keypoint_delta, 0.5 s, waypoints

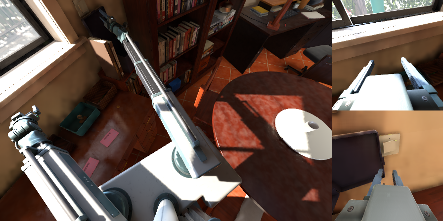R -436 405 991, -68 -18 71, 29 -96 4, 28. L -689 543 302, -72 41 56, 61 0 79, 80. Camera 917, 0 86 51, 100 0 0

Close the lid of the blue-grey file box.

R471504482460512442444509433 L500500500
